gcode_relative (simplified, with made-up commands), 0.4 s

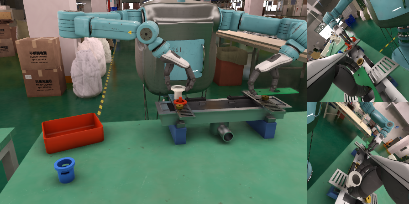R 411 -140 173, 0 1 -100, 31 95 1, 46, tips 14 17 124, 22 78 125, 4 78 125. L 508 146 160, 0 -2 -100, 18 98 -2, 52, tips 14 -13 124, 21 -79 125, 4 -80 125. Base. Camera 1185 -458 438, -90 26 -36, 28 96 -1

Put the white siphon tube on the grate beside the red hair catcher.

T1 G91 G1 X-0.1 Y0.4 Z-1.2 A0.0 B0.0 C0.0 S31.3
T1 M100 (thumb) 1.6 0.0 -0.1
T2 G91 G1 X0.0 Y0.0 Z0.0 A0.0 B0.0 C0.0 S36.9
